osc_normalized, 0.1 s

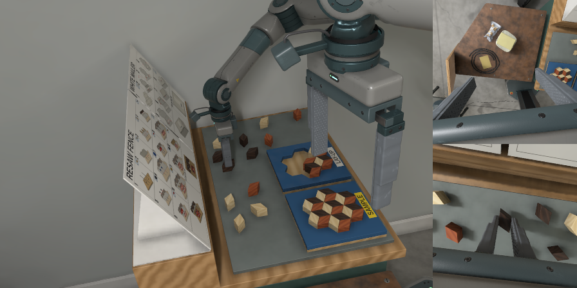R 564 -540 70, 0 0 -100, -25 -97 0, 26. L 647 197 549, 0 0 -100, 0 -100 0, 128. Base. Camera 965 610 955, -26 -79 -56, -91 39 -13

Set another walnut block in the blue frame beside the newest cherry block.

[-0.095, 0.034, 0.035, -0.001, -0.001, -0.109, 0.78, 0.000, 0.000, 0.000, 0.000, 0.000, 0.000, -1.00, 0.000, 0.000, 0.000]
